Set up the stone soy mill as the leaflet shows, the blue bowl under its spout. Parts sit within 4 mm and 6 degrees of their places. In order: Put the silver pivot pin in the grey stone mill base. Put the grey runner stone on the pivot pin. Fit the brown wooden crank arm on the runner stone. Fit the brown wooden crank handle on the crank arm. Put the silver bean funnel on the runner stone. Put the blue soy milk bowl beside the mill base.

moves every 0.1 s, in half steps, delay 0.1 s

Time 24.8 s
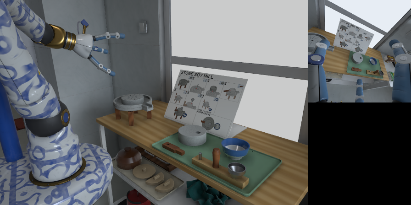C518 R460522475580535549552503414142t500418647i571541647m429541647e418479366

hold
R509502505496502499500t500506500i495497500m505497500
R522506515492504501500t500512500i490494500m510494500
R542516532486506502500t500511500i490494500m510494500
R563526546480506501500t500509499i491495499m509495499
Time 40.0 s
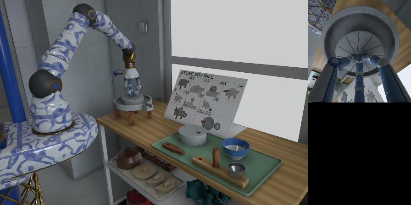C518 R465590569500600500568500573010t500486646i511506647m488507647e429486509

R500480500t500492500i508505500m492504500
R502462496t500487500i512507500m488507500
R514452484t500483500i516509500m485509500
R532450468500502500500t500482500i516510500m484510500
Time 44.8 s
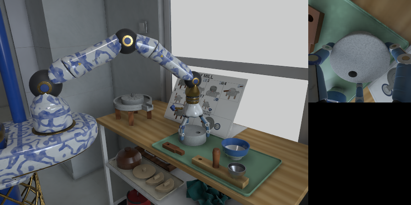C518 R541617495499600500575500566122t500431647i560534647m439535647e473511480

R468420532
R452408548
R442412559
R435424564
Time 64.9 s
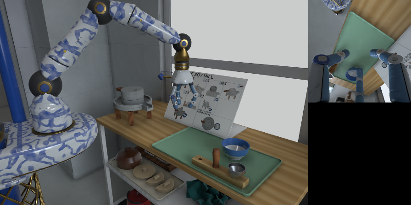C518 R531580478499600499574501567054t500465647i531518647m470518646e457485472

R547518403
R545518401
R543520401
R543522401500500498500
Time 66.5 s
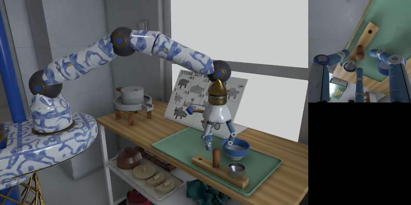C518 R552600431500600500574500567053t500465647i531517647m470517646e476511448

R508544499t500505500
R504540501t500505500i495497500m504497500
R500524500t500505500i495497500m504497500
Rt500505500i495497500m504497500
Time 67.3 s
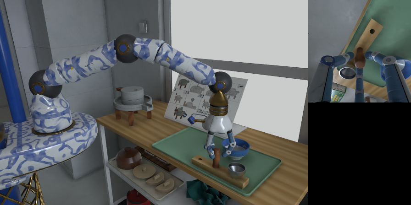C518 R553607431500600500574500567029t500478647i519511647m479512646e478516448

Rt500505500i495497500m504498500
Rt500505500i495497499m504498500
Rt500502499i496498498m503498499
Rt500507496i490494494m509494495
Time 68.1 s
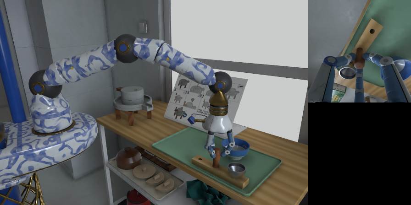C518 R553607431500600500574500567021t500482646i515508646m482510646e478516448

R500460502
R497444506
R494438515500502502500
R485436542
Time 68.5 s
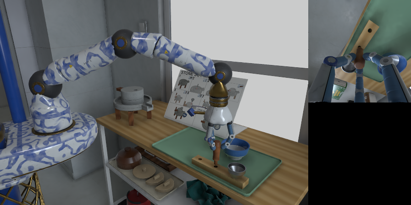C518 R552597433500600500575500567021t500482646i515508646m482510646e476510449

R473436569
R465442588
R460450594
R458458595e458446557
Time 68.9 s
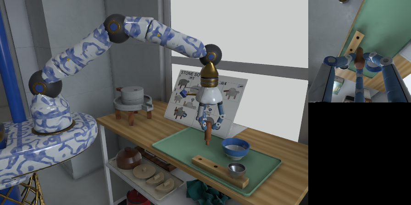C518 R545585450500600500575500566021t500482646i515508646m482510646e468496458

R455462597e457452555
R453466599
R451468597
R451468597
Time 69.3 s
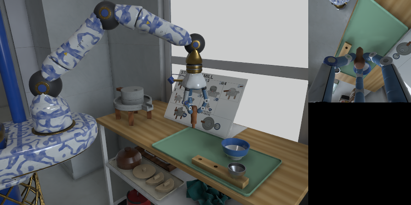C518 R535577470500600500575500566021t500482646i515508646m482510646e458486469

R449470598
R449472596500500500500
R447474596
R445474596
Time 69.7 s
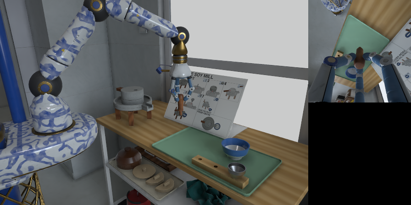C518 R524571491501600500575500566021t500482646i515508646m482510646e449480476

R443476596
R443478596
R444478594
R442478593
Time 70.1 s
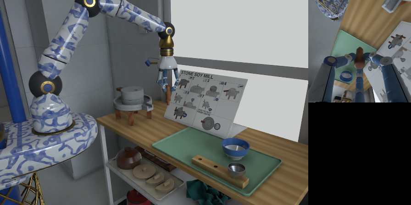C518 R511566511500600500575500566021t500482646i515508646m482510646e440476482

R440480591
R438482593
R436482593
R436484593
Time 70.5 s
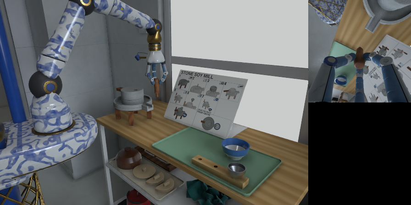C518 R498562531500600500575500566021t500482646i515508646m482510646e434475487

R436484591
R434486590
R432486590
R432488590
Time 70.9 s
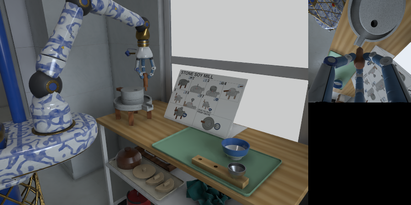C518 R481559553500600500575500566021t500482646i515508646m482510646e429476493

R430490588
R429492586
R426492587
R427494585
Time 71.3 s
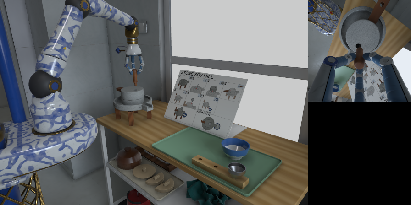C518 R467557569499600500575501566021t500482646i515508646m482510646e425479501

R427498583500500498500
R425504581
R428510575
R442520559
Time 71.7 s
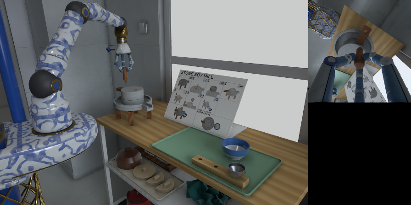C518 R451558586500600499575500566021t500482646i515508646m482510646e421485511

R456528541
R477530521
R493526507
R500516500
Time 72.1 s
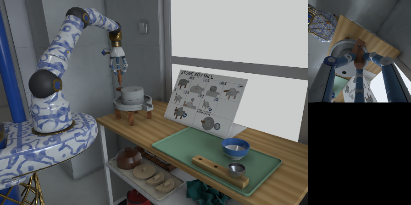C518 R446564592500600499575500566021t500482646i515508646m482510646e420488516

hold
hold
R500498500
hold
R496502499498500498500
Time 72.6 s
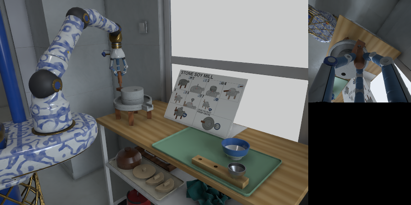C518 R445564592500600500575500566021t500482646i515508646m482510646e420488516

R494506499496500498500
R494506499
R498502500
hold
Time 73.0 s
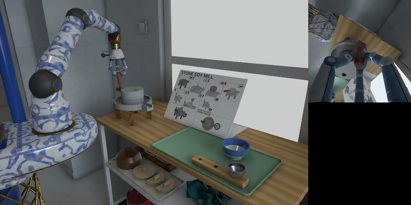C518 R444566591501600498575500566021t500482646i515508646m482510646e419489516

Ri484492492m515491492
hold
R502502500
R502504498
R500510498t500508496i489495495m511494495
R500516500
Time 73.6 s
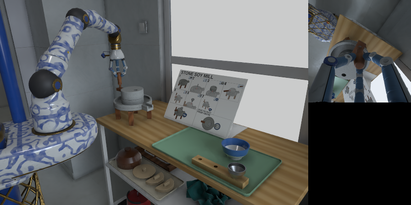C518 R445567591501600498575500566021t500482646i516509646m482510646e419489517

R500524500
R500532500t500509496i487494494m512492494
R500526500t500510496i486493493m514491493
R500518500t500511495i485492492m515491492
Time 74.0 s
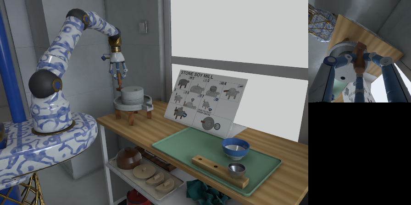C518 R445571592501600498575500566019t500483645i514508646m482509646e419490517

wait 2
Ri486493493
hold
R502508498
R502494498
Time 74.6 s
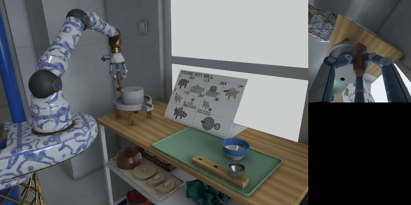C518 R445571592501600498575500566018t500483645i514508646m483509645e419490517

R500478498
R500468500t500509497i489494495m513494494
R500466500t500507497i491495496m511495495
R500478500
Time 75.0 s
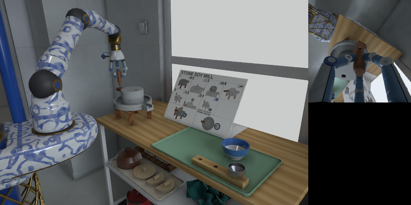C518 R445566591501600498575500566019t500483646i515508646m483510645e419489516

hold
Ri490495495
hold
R500502500
R500510500504500502500
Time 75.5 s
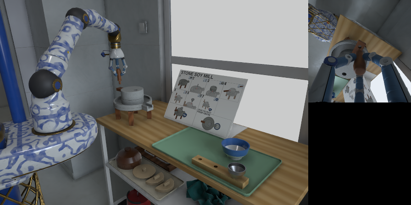C518 R445565591501600498575500566019t500483645i515508646m483510645e419489516

R498520498506500503500e495492493
R498522498508500501500
R498516500506500501500
R500508500
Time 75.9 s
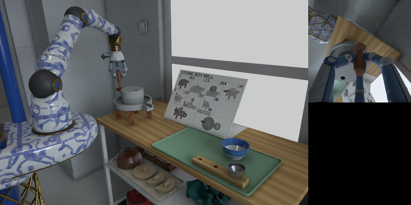C518 R444569591500600502575499566019t500483645i515508646m483510645e418487515

hold
hold
hold
R500502500
R500504500
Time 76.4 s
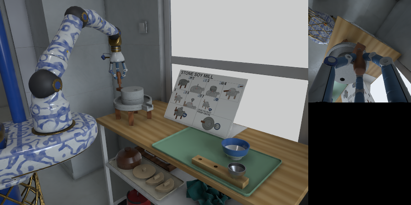C518 R444569592500600503575499566019t500483645i515508646m483510645e418487515

R500510500
R500518500
R500524500
R500524500502500498500
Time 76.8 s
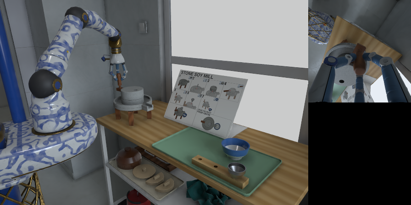C518 R444574592500600503575498566019t500483645i515508646m483510645e419488516

R500518500
R500512500
R500506500
hold
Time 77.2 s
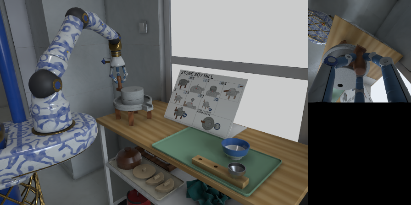C518 R444576592500600503575498566019t500483645i515508646m483510645e419488516

hold
R500498500500498500500t500505498i492497496m508496497
Rt500502499i497499499m503498499
Rt500499500i501500500m499500500
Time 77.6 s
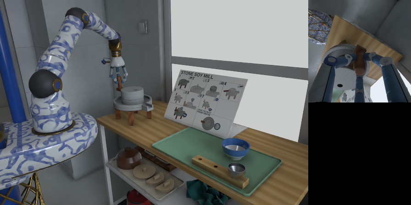C518 R444576592500600503574497567020t500483646i515508646m483510646e419488516

Rt500499500i501500500m499501500
Rt500498500i502501500m499501500
R500496500t500498500i502501500m498501500
R500480498t500494500i506504500m495503500
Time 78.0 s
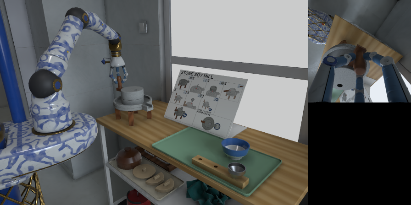C518 R444576592500600503574497567025t500480646i517509647m481511646e419488516

R502462496500502500500t500488500i511507500m490506500
R509450491498506500500t500483501i515509500m486508501
R521448478498510498500t500481501i517510500m483509501
R546462455497516494500t500481500i517510500m483510500
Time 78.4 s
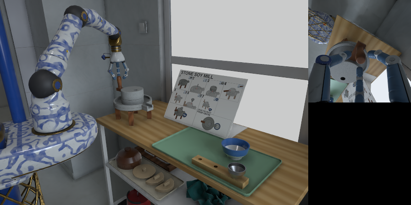C518 R446566590501600503577497564057t500463647i531518647m468519647e418485513

R567476432495522491500t500482500i517510500m483510500
R575488421495526489500m489506500
R577496417498526488500t500493500m495503500
R575500415498526486500
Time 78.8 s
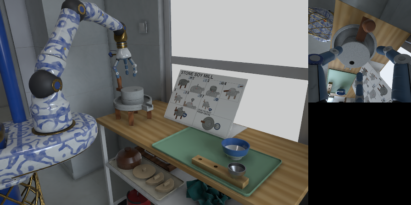C518 R462563574509600500587492549092t500446647i547527647m453527647e419479505

R576502413498526486500
R572506412498524486500
R572508412498524484500
R570508412500524484500
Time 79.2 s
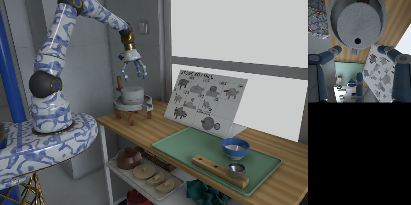C518 R478564556519598497593483533093t500445646i548527647m453527647e420474497

R570510412502524482500
R568510412502524482500
R566512412502524482500
R566512410504524482500
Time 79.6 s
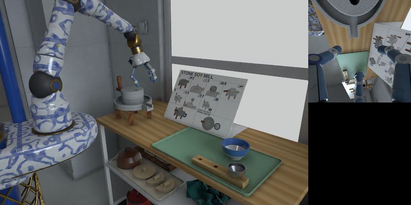C518 R496567535532595495594469513093t500445646i548527647m453527647e420471491

R566514408505522480500
R566514408507522481500
R564514409507522481500
R562516409509524479500
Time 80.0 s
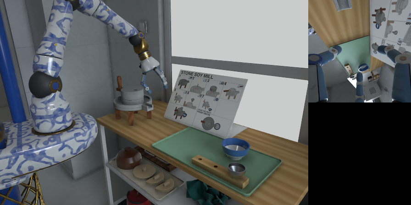C518 R510570515543590493590456496093t500445646i548527647m453527647e422470488

R562518409509524479500
R560518407511522479500
R560518407511522479500
R560518407511522479500
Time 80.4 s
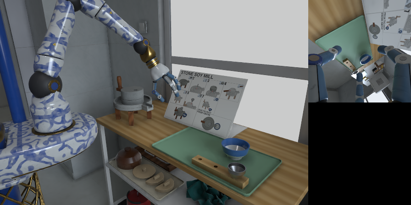C518 R522574498553584492582447479093t500445646i548528647m453527647e426471487

R561520405513524479500
R559522405515524480500
R557522402515524478500
R557522404515522478500
